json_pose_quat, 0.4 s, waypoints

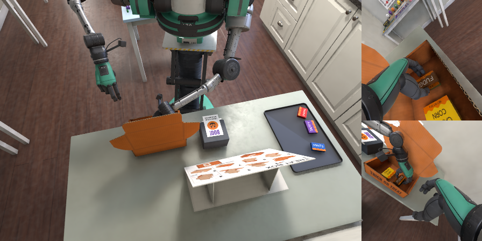R 399 -289 224, 2 1 -100, 92 39 2, 62, tips 15 8 125, 23 85 126, 6 86 125, -10 40 66, -22 39 60. L 503 -149 35, 0 0 -100, -33 94 0, 41, tips 15 -18 125, 24 -74 125, 7 -74 126, -10 -41 60, -22 -40 54. Base. Camera 935 91 927, -51 -9 -86, -12 99 -4
{"right": {"position": [0.399, -0.289, 0.224], "rotation": [0.005, 0.550, 0.835, 0.007], "gripper": 0.062, "thumb": [0.015, 0.008, 0.125], "index": [0.023, 0.085, 0.126], "middle": [0.006, 0.086, 0.125], "ring": [-0.010, 0.040, 0.066], "little": [-0.022, 0.039, 0.060]}, "left": {"position": [0.503, -0.149, 0.035], "rotation": [0.001, -0.169, 0.986, 0.001], "gripper": 0.041, "thumb": [0.015, -0.018, 0.125], "index": [0.024, -0.074, 0.125], "middle": [0.007, -0.074, 0.126], "ring": [-0.010, -0.041, 0.060], "little": [-0.022, -0.040, 0.054]}, "base": [0.000, 0.000, 0.000]}

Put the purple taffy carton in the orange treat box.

{"right": {"position": [0.399, -0.289, 0.225], "thumb": [0.015, 0.009, 0.125], "index": [0.023, 0.086, 0.126], "middle": [0.006, 0.086, 0.126], "little": [-0.021, 0.040, 0.059]}, "left": {"position": [0.501, -0.143, 0.096], "rotation": [0.001, -0.180, 0.984, 0.001], "thumb": [0.015, -0.019, 0.125], "middle": [0.007, -0.074, 0.125], "ring": [-0.010, -0.041, 0.065], "little": [-0.021, -0.039, 0.060]}}
